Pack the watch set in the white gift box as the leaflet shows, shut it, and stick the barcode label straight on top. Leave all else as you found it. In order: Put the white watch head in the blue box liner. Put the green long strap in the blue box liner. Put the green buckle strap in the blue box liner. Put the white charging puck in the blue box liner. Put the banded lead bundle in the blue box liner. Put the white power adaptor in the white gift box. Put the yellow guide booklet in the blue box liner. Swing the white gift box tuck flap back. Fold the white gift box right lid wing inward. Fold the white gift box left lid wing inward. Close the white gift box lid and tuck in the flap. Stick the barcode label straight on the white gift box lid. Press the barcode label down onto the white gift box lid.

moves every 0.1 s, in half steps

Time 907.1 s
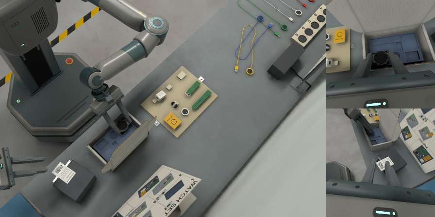C568 R419808316570567525533500406029e318823325 L486836364542581460432499427055e514790454

L505506508
L503508506
L502510504
L500512502
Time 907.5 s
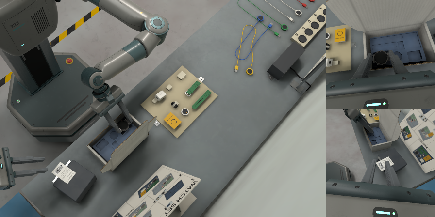C568 R419808316570567525533500406029e318823325 L487837364543581460432499427055e514791454

L500512502
L500508502
L500506504
hold
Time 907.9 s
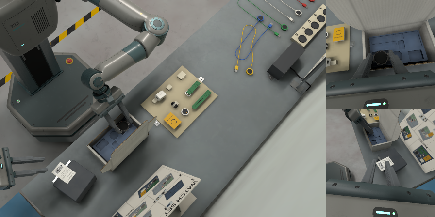C568 R419808316570567525533500406029e318823325 L487839364543581460432499427055e514793455

hold
L500500502500500500505
hold
L500496502
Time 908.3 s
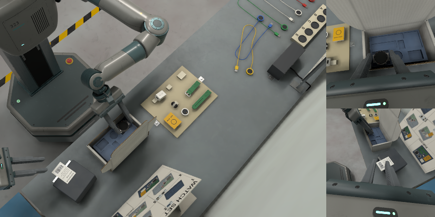C568 R419808316570567525533500406029e318823325 L487839364543581460432500427060e514793454

L500484502
L498464502
L498436502
L502414504e501446494
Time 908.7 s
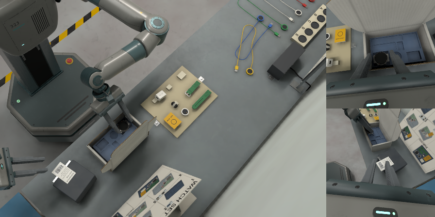C568 R419808316570567525533500406029e318823325 L487837364543581460432500427060e514790454

L523408514e513440513
L550414528
L582442547
L605466559498500498500
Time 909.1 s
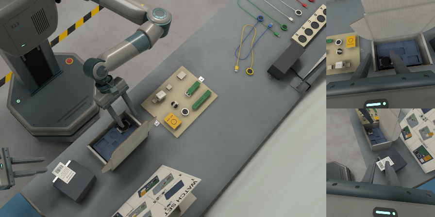C568 R418808316570567525533500406029e318824324 L491823366543581460432500427060e517782459

L619488569
L622498573
L622500573e538506618
L622502573498500498500e532504617
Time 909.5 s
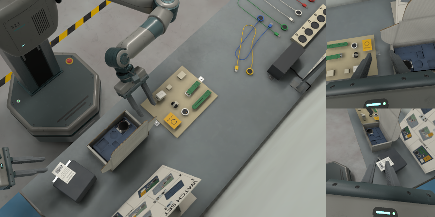C568 R419808316570567525533500406029e318824324 L512821378543580459432500427060e525782478

L624502571
L624502573
L624500571
L624500573498500498500
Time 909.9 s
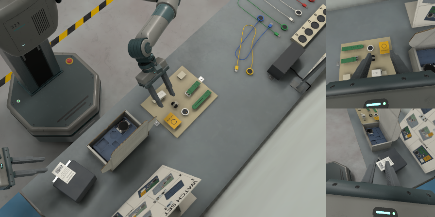C568 R419808316570567525533500406029e318824324 L529821388544580459432500427060e528783497

L624500573e505502601
L622502573
L617510568
L607522560498500498500
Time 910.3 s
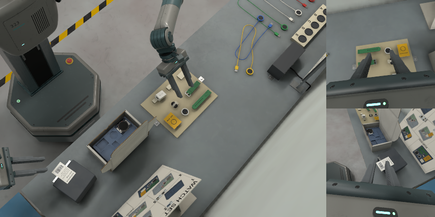C568 R419808317570567525533500406029e318823325 L552822401544579458432500427060e529784512

L585540543
L560552527
L535550513
L518540504
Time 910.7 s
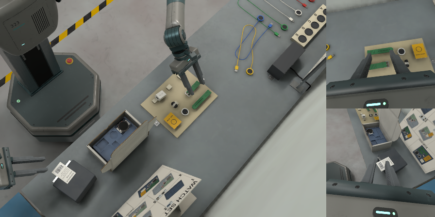C568 R419808317570567524533500406029e318823325 L563829407545579458432500427060e528788519

L506524501
L500514500
hold
hold
